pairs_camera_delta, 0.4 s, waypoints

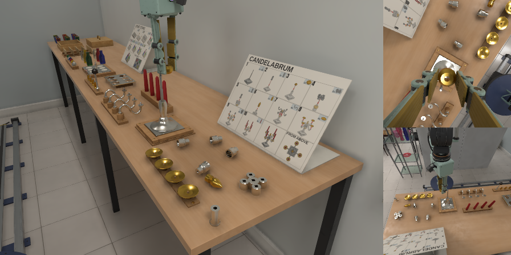R -84 -213 950, 4 89 45, -61 38 -69, 40. Base. Camera 507, -2 -89 -45

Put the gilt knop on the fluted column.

position x=-28 y=-16 z=+31 rotation rx=+0.5 ry=+4.5 rz=+3.5 grip=-39
